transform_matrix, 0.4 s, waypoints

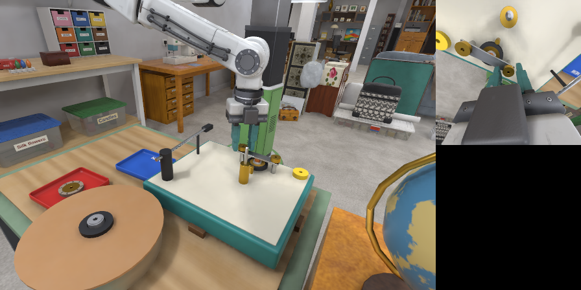R 526 324 922, 0 0 -100, 76 -65 0, 34. Base. Camera 981 618 1208, -67 -57 -47, -66 75 4
matrix: 0.650 0.760 0.000 0.526 0.760 -0.650 0.001 0.324 0.001 -0.001 -1.000 0.922; gripper: 0.034
base: 0.000 0.000 0.000

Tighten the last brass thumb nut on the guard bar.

matrix: 0.100 0.995 0.000 0.527 0.995 -0.100 0.002 0.324 0.002 0.000 -1.000 0.920; gripper: 0.000
